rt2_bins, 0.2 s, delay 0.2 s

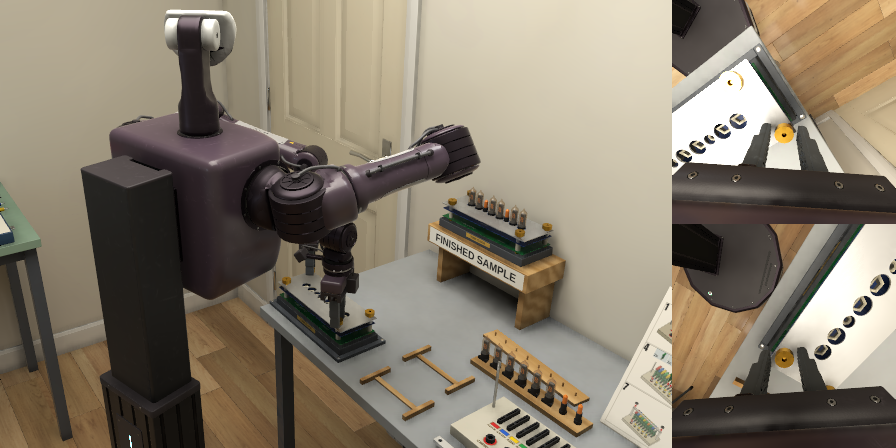R 321 -106 889, 0 -1 -100, 92 39 0, 31. L 462 100 889, 0 0 -100, 81 59 0, 31. Base. Camera -716 -944 1741, 70 57 -42, 63 -77 1

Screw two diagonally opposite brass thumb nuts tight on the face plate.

0 128 129 128 128 128 172 229 127 128 128 128 128 170 230 128 128 128
